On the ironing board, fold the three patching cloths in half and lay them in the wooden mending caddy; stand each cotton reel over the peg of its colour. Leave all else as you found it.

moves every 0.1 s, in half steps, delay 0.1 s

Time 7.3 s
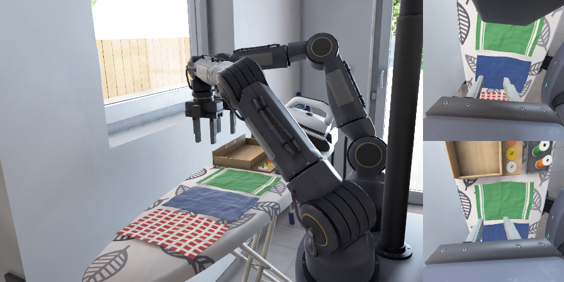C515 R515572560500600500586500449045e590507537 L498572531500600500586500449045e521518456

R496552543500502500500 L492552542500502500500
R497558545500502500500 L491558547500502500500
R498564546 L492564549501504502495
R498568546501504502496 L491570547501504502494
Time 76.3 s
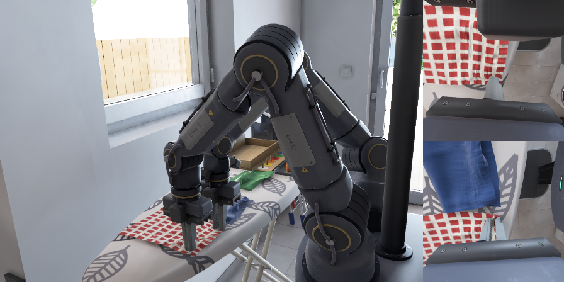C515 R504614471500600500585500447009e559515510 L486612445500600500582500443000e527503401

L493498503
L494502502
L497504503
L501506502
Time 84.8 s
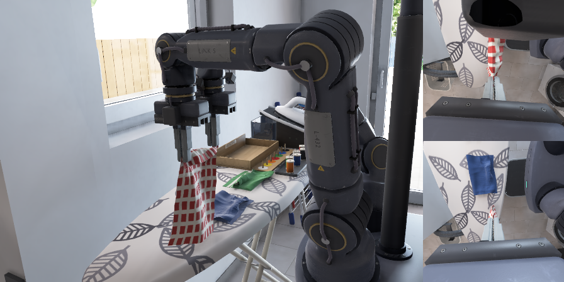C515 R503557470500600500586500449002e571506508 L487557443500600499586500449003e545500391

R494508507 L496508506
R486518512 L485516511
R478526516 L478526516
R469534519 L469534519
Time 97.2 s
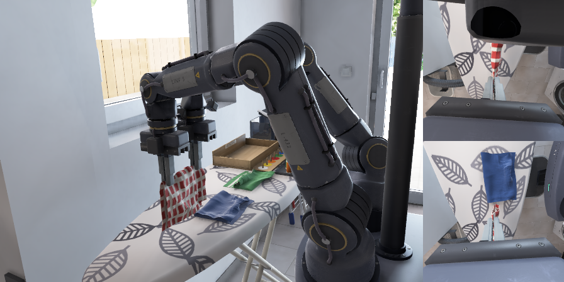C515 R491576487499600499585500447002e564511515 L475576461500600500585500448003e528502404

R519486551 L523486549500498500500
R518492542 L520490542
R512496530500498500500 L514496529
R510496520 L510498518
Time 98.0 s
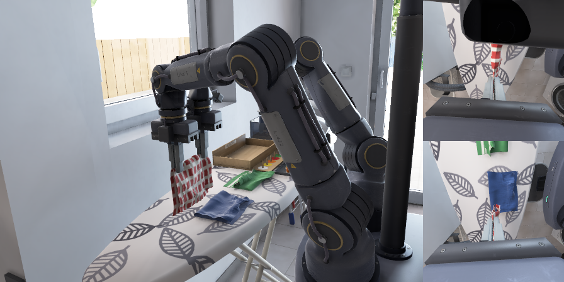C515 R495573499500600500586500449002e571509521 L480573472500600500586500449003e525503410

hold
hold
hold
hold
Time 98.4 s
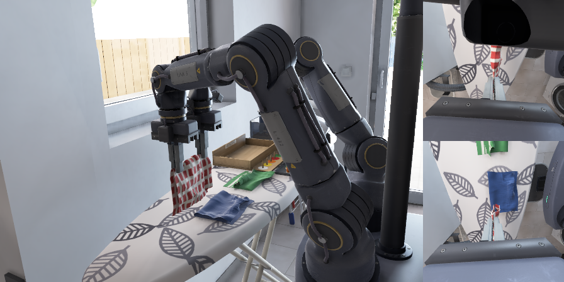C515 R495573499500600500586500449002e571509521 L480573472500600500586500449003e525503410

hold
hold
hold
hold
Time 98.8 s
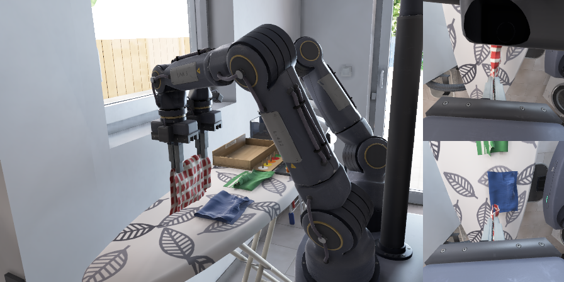C515 R495573499500600500586500449002e571509521 L480573472500600500586500449003e525503410

hold
hold
hold
hold
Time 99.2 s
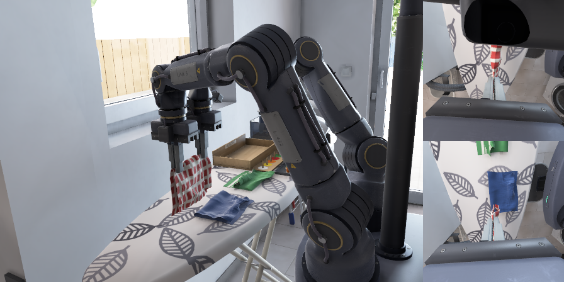C515 R495573499500600500586500449002e570509521 L480573472500600500586500449003e525503410

hold
hold
hold
hold
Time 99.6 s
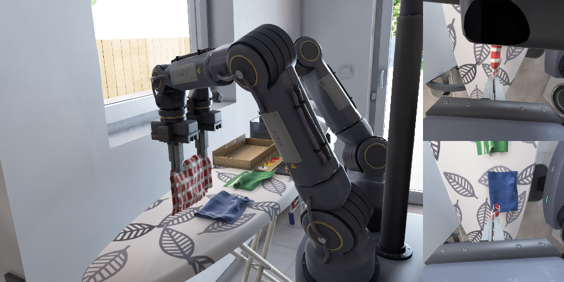C515 R495573499500600500586500449002e571509521 L480573472500600500586500449003e525503410

hold
hold
hold
hold
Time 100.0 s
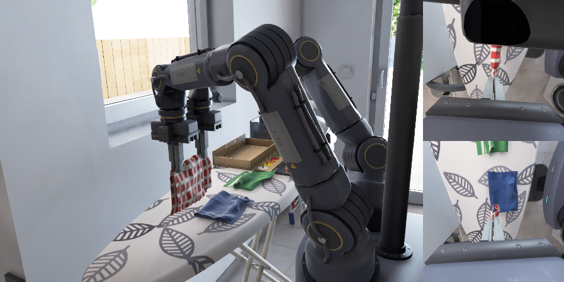C515 R495573499500600500586500449002e571509521 L480573472500600500586500449003e525503410

B500497500
B501488500
B502476500
B503464500
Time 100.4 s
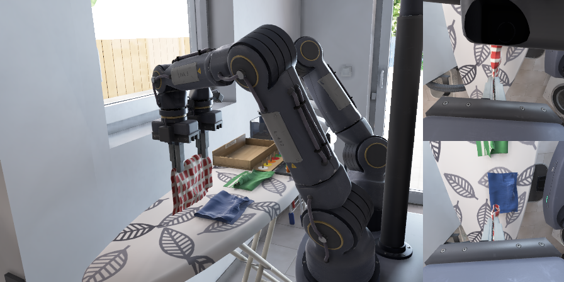C515 R496573500500600500586500449002e571509522 L480573474500600500586500449003e526503411

B503453500
B504444501
B504436501
B505433500
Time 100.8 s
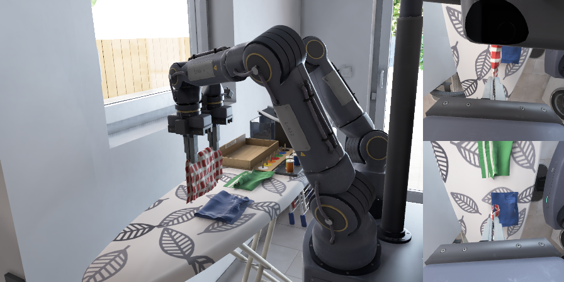C515 R505573519500600500586500449002e579509538 L490573492500600500586500449003e534503427

B505429500
B505432500
B505434501
B504437501
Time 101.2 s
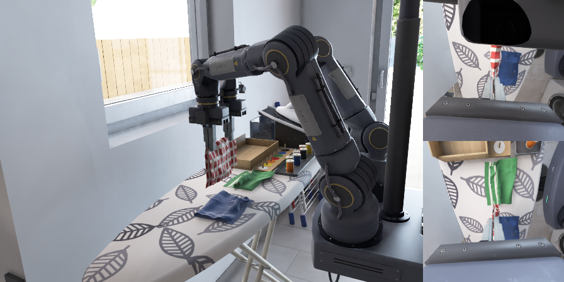C515 R518573544500600500586500449002e592509563 L502573518500600500586500449003e547503452

B504443500
B503453499
B503463500
B502475501
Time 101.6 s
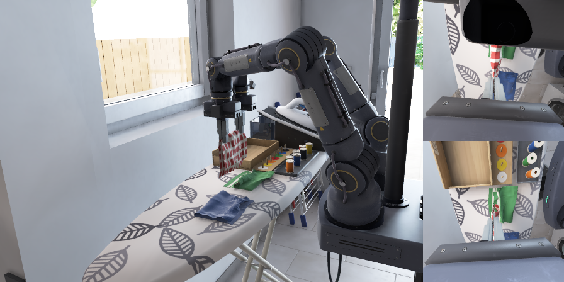C515 R528573564500600500586500449002e602509584 L512573538500600499586500449003e557503473

B501487500
hold
hold
hold
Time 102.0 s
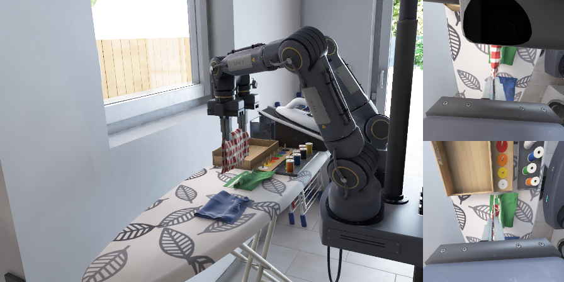C515 R530573568500600500586500449002e605509590 L514573542500600500586500449003e560503479

hold
hold
hold
hold
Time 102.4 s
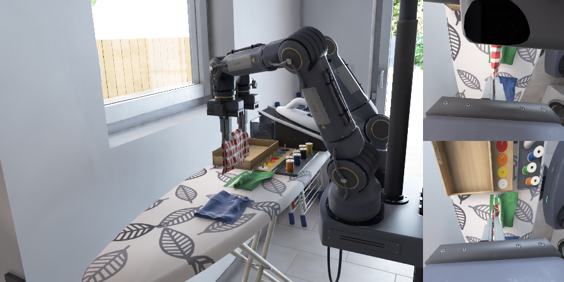C515 R530573568500600500586500449002e605509590 L514573541500600500586500449003e560503479

hold
R506498508 L506498508
R510498518 L511498517
R518498533 L518498533
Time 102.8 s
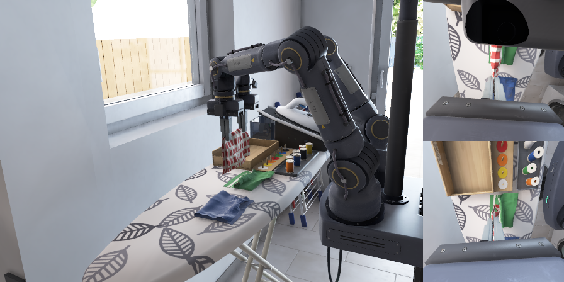C515 R530573569500600500586500449002e605509590 L515573542500600500586500449003e560503479

R524496546 L524496546
R530496561 L530496561
R535496572 L535496572
R539498581 L539498581
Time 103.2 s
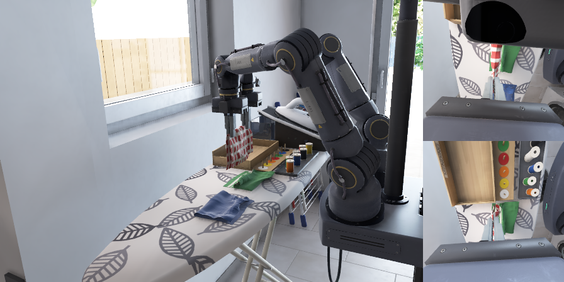C515 R535573579500600500586500449002e611507595 L519573552500600500586500449003e559503484

R543498586 L543498586
R543498588 L543498588
R545498592 L545498592
R543500593 L545500592
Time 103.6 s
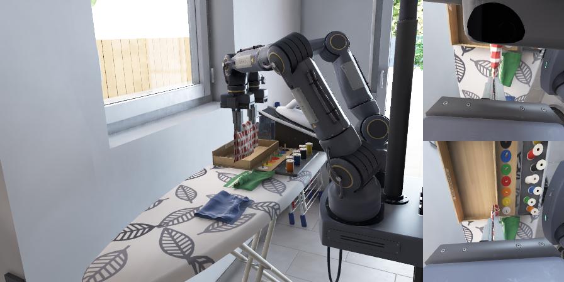C515 R543573597499600500586500449002e620505601 L527573570500600499586500449003e556506496

R542502589 L543502588
R540504581 L540506581
R537506573 L537508573
R533510562 L532510560
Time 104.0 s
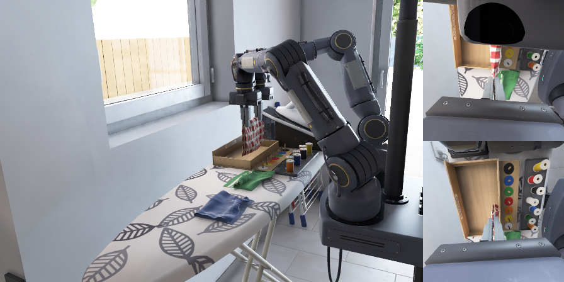C515 R551574615499600500586500449002e628505605 L536574588500600499586499449003e556510511

R528512551 L527512549
R521510535 L519510535
R512508519 L513510521
R505514507 L505514507
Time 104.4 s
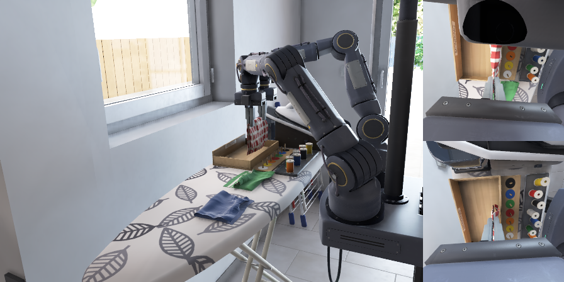C515 R556576624499600500586500449002e632505607 L541576598500600499586499449003e558514521

R502520499 L502520499
R499526498 L499526498
R499530498 L499530498
R496534502 L496534500
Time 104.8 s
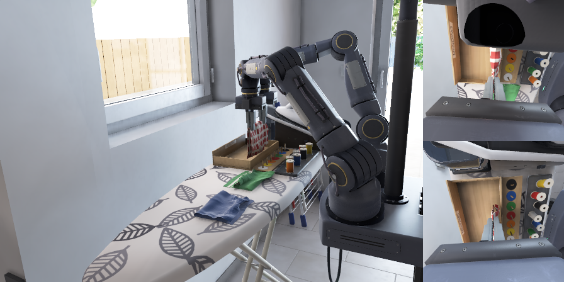C515 R556581625500600500586500449002e632505608 L541581599500600499586500449003e557515522

R493536503 L490536502
R482540510 L482542508
R473546513 L473546513
R465550519 L465550519
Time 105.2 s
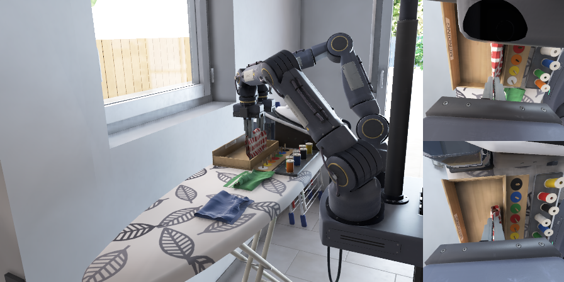C515 R554589627500600500586500449002e628507610 L538589600500600499586499449003e556517524

R459552521 L462552523
R457552522 L460552523
R459552521 L460552523
R463550520 L461550521
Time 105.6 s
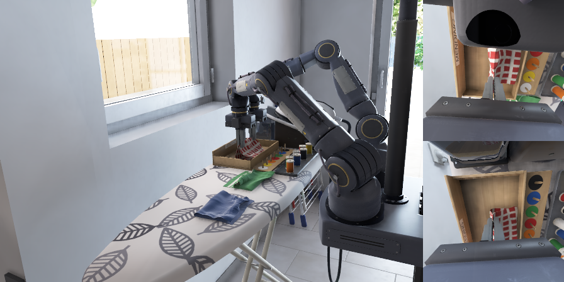C515 R545600632500600500586500449002e618513614 L530600605500600499586499449003e552525530

R467544518 L464544517
R470536517 L469538515
R475530513 L475532513
R483522507 L484522509
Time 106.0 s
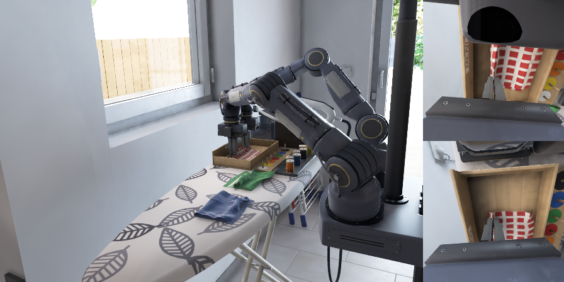C515 R538609636500600500586500449002e610520617 L523609609500600499586499449003e548534536

R491516504 L491516504
R496508502
L499502498
hold
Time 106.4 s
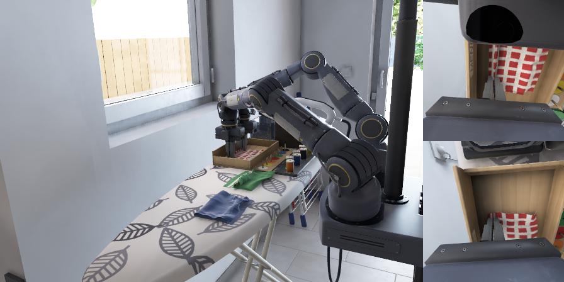C515 R537612637499600500586500449002e607522618 L521612610500600499586500449003e547537538

hold
R497500499499500498500 L500500500503498501500
R496498500 L498498501
R496496500 L496496502
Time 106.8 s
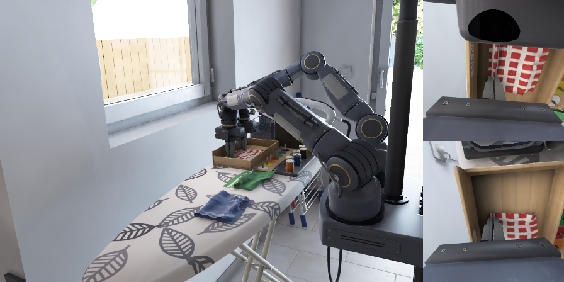C515 R536612637500600500586500449002e606523618 L521612611500600500586500449003e547537538

R497496499500500500510 L497496499500500500509
R499496498
hold
hold
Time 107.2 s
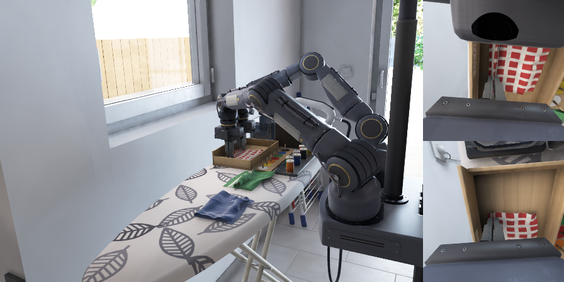C515 R535611637500600500586499449002e606523618 L520611611500600500586500449007e547537538

L502498499
hold
hold
L501498497
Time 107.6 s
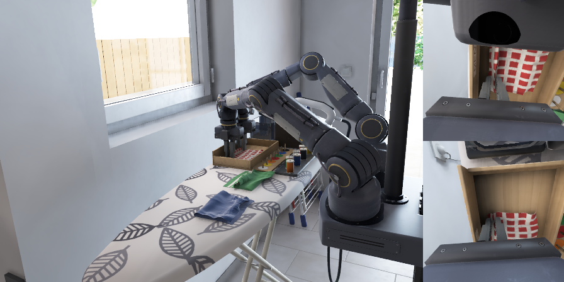C515 R535611637500600500586500449012e606523618 L520611611500600500586500449012e547537538

R501498497502500499510 L501498497500500500510
hold
R501496497500500500500 L501496497
L501494497
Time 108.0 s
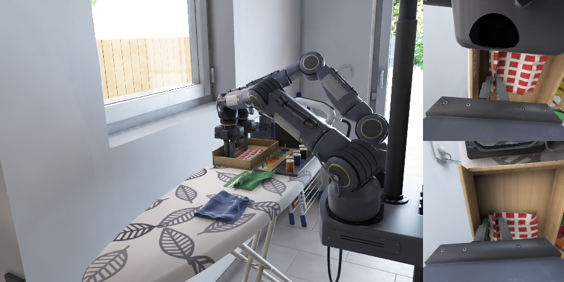C515 R535611637501600500586500449022e606523618 L520611611500600500586500449012e547537538

R501492497 L501492497
R501484497 L501484497
R501472497 L501474497
R503456497 L505456496
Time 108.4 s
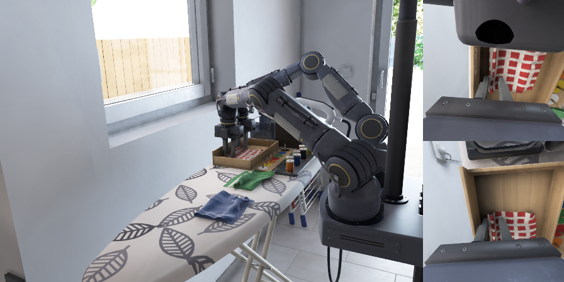C515 R536609637500600500586499449022e606523618 L520609611500600500586500449022e548537538

R507440495 L506442493
R511430491 L511430491500500500503
R515432489 L514432488
R511454491 L511454491
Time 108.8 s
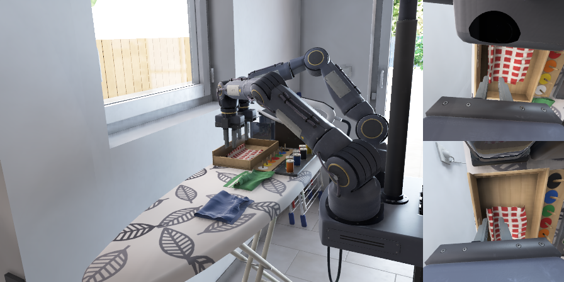C515 R537597637500600500586500449022e609519616 L522597610500600500586500449022e549533537

R505480496 L504482494
hold
hold
hold
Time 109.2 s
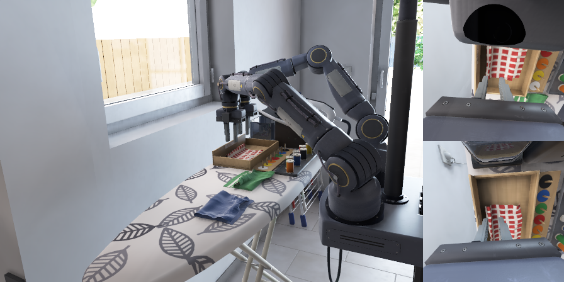C515 R538593636500600500586500449022e611517615 L522594610500600500586500449025e551531536

L503498497
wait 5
R500498496 L500498494
R500498494
hold
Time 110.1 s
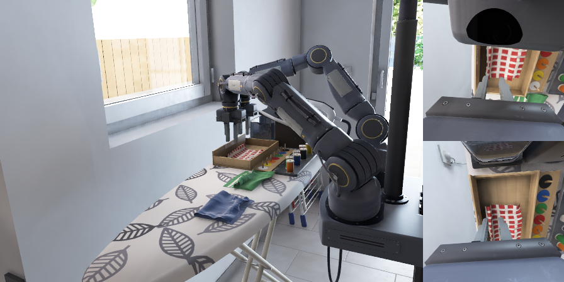C515 R538593636500600500586499449022e611517615 L522593609500600500586500449025e551531536

hold
hold
R505518491500500500478 L508518499500500500475
R509536485 L513538499
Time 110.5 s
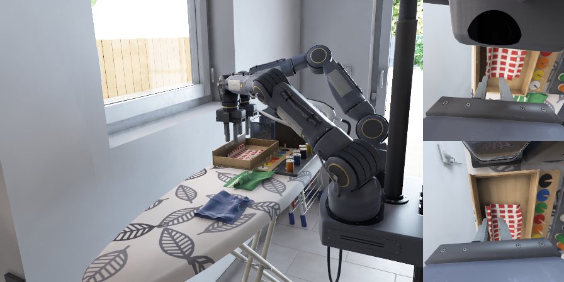C515 R538593636500600500586499449022e611517615 L522593609500600500586500449025e550531536

R512554486 L516554496
R511558491501500502500 L512558493
R507556495 L507554495
R501542497 L501542497
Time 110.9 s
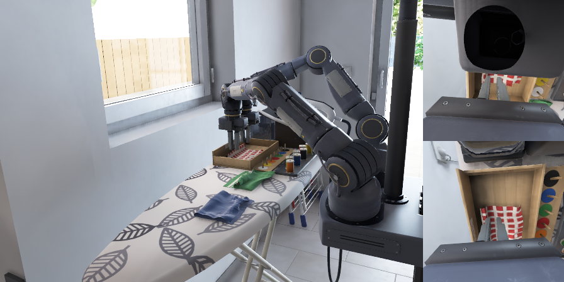C515 R539603633500600500586500449005e611518615 L525603609500600500586500449006e550531535

R492528501 L494528502
R487516505 L489518505
R484506509 L483506507
R484502509 L482502508
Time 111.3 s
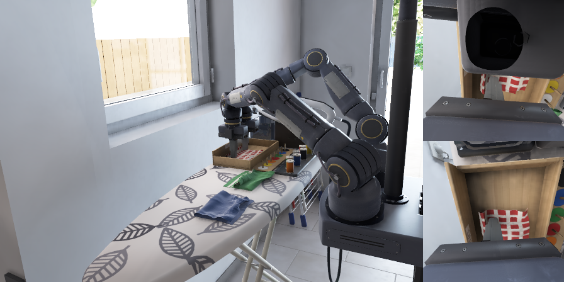C515 R538610634500600500586500449000e608520617 L524610610500600500586500449000e548534537

R483500507 L484502509
R485500506 L486502508
R489500505 L491502504
R494502500 L492500501
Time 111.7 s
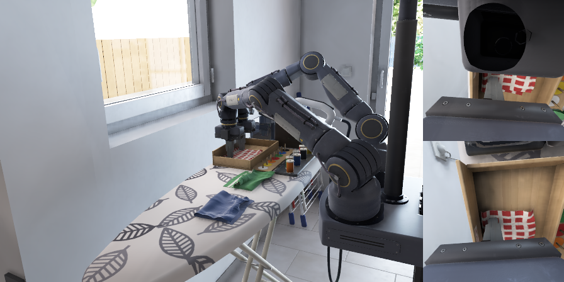C515 R535611636500600500586500449000e605523617 L520611612500600500586500449000e548538539

R497500499
R499496498 L499496498
R503486497 L503486497
R505472496 L507474495
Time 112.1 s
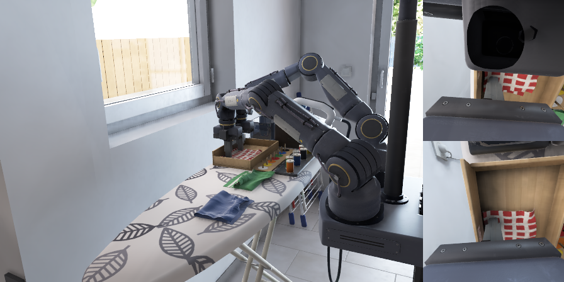C515 R534611637500600500586500449000e605524618 L519611612500600500586500450000e547539540

R510454492 L512456493
R515440489500500500510 L515440489500500500510
R521430487 L521428487
R522430486 L522428484
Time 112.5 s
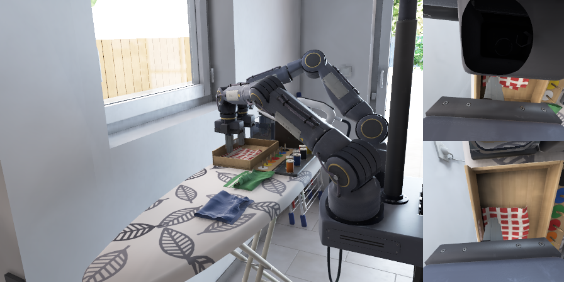C515 R535603636500600500586500449000e608520616 L521603611500600500586500449000e549535538

R517452489 L517452489
hold
hold
hold
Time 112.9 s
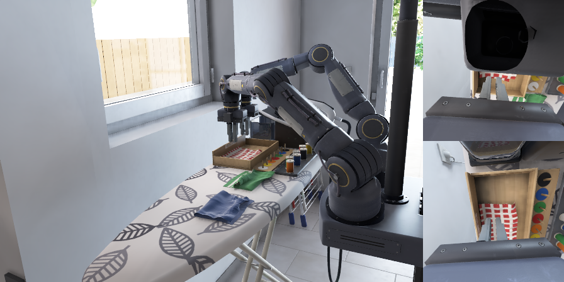C515 R538594634500600500586500449010e612516614 L524594610500600500586500449010e551531536

hold
hold
R497494477502500499504 L496496476502500499504
R492492456502500499507 L491492454502500499507
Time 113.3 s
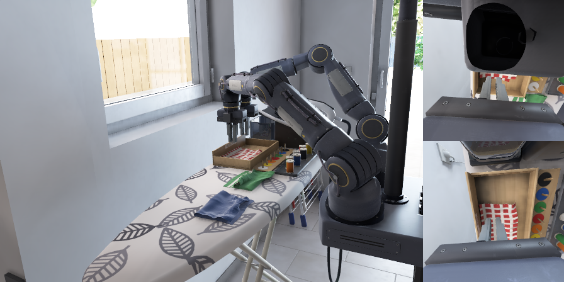C515 R538594634500600500586500449010e612516614 L524594610500600500586500449010e551531536

R486490436 L486488434
R487490432500500500511 L486490430500500500511
R484490426 L484490425
R482490421500500500503 L483490418500500500503
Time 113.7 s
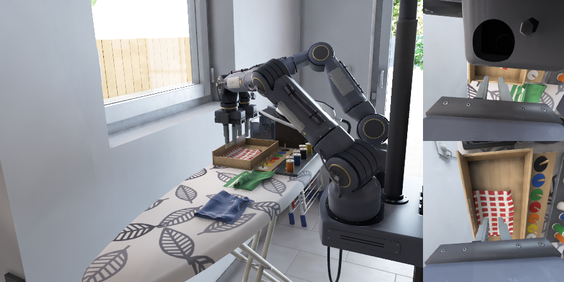C515 R535592622500600500586500449021e611514610 L521592597500600501586500450021e549523526

R481492413 L481490413
R479492409500500500504 L478492407500500500504
R478492405 L477492403
R477492403498500501504 L475494398500500500503
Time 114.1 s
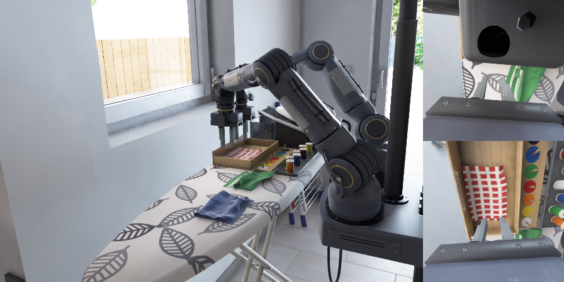C515 R531591605500600501586500449028e608513605 L516591579500600501586500449028e548515511

R476494397 L473494394
R476496397500500500503 L473496394498500501504
R474498392 L471498391
R473500394 L471500391
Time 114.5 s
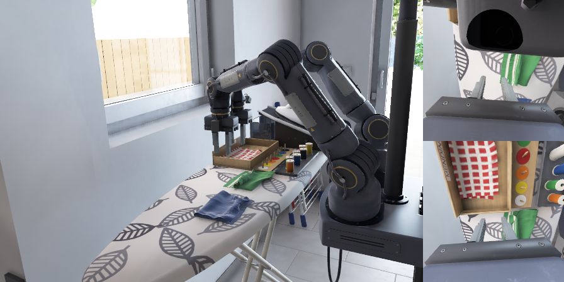C515 R526590584501600500586500449035e602513597 L510590558500600501586501450035e549510495

R474504396 L472502392500498500500
R474506396 L472504392
R474508396 L472508392
R475510398 L473510394
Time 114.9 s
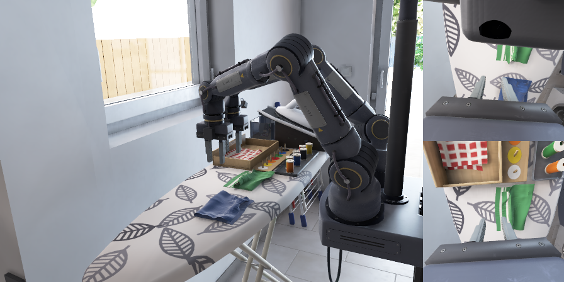C515 R520591563501600501586500449035e594516587 L504591536500600501587501450035e553507481

R475516400 L474516396
R477518403 L473518401
R477522410 L475522409
R479528413 L475526411
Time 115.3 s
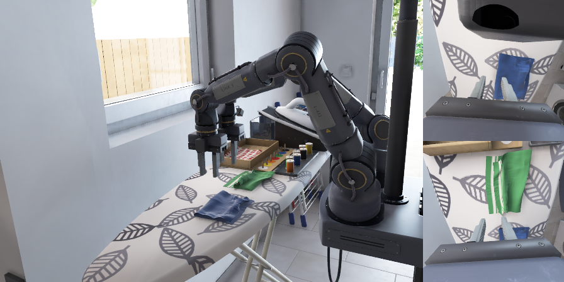C515 R514594542501600501586500449035e586522574 L498594515500600501587501450035e556505472

R480536422 L479534420
R484540431 L481540428
R486546447 L485544443
R491550458 L490550456
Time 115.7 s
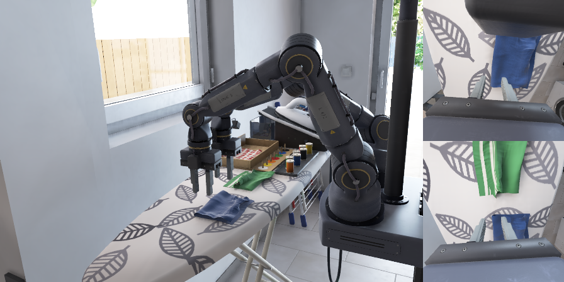C515 R510602527501600501586500449035e579530563 L493602499500600501587500450035e556506468

R495552472 L494552470
R497546484 L497548482
R500530496 L500528494
L502510499
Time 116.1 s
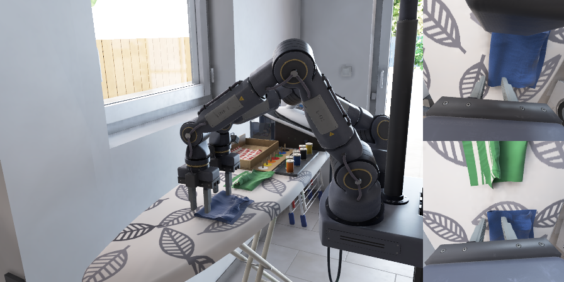C515 R508612521501600501586500449035e576536558 L492612493500600501587500450035e552509467

hold
hold
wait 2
R503498503 L503498503
L504496505
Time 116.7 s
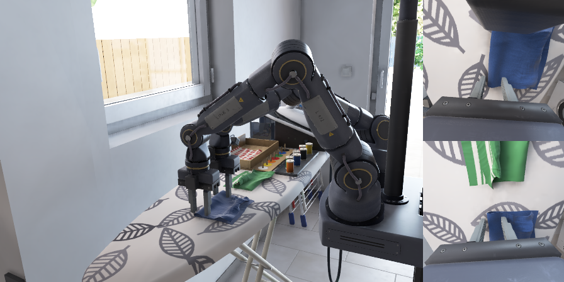C515 R508613521501600500586500449035e575537558 L492613493500600501587500450035e551509467

R503498503
hold
hold
R503502501 L503504501
R503506501499500503500 L503506501499502498500
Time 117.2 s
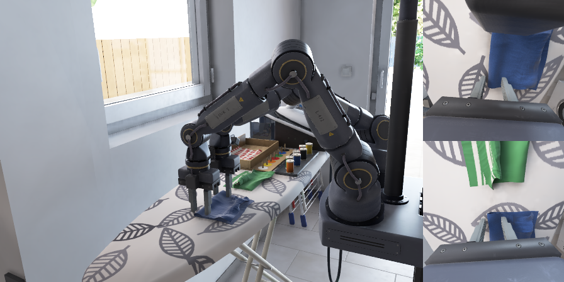C515 R508613522501600500586500449035e576537558 L492613494500600501587500450035e551509467

L502506499
hold
hold
R502498499500500500496 L503500501501500502496
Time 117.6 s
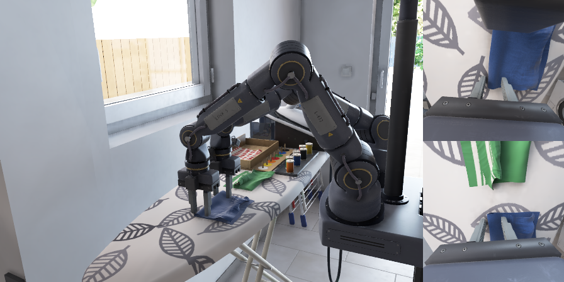C515 R508614522500600500586500449035e576536559 L492614494501600500586499449035e550510468

hold
hold
hold
hold
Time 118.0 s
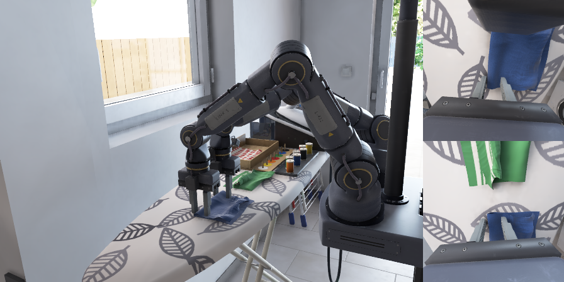C515 R508614522500600500586500449031e576537558 L492614494500600500586500450031e551510468

hold
R503500501500500500496 L503500501500500500495
R504500500 L504500498
R506498500500500500494 L506500498500500500495
